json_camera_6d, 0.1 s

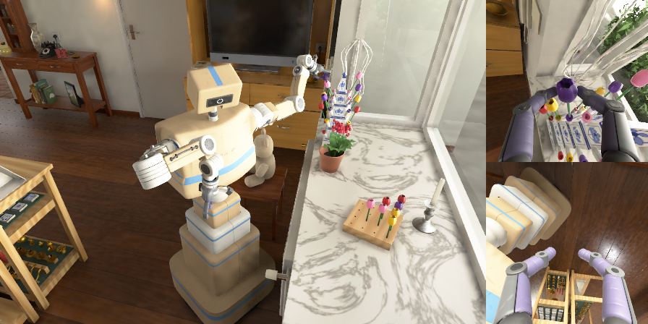R -136 191 1274, -11 78 62, -18 60 -78, 36, tips 0 -27 146, 0 26 147. L 504 -523 2001, 67 20 71, 74 -8 -67, 26, tips 0 21 146, 0 -21 146. Base. Camera 1110, -2 -83 -56
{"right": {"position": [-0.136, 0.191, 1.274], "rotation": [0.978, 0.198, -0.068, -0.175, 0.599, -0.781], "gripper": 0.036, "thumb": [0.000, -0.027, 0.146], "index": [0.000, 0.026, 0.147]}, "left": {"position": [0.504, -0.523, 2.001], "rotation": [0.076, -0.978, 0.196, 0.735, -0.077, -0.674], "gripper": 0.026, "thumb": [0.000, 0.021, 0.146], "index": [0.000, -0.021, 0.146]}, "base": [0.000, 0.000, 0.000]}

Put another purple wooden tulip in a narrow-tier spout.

{"right": {"position": [-0.136, 0.191, 1.274], "rotation": [0.978, 0.197, -0.068, -0.175, 0.600, -0.780], "gripper": 0.036, "thumb": [0.000, -0.027, 0.146], "index": [0.000, 0.026, 0.147]}, "left": {"position": [0.508, -0.509, 2.005], "rotation": [0.076, -0.978, 0.196, 0.735, -0.078, -0.674], "gripper": 0.011, "thumb": [0.000, 0.011, 0.142], "index": [0.000, -0.005, 0.141]}, "base": [0.000, 0.000, 0.000]}
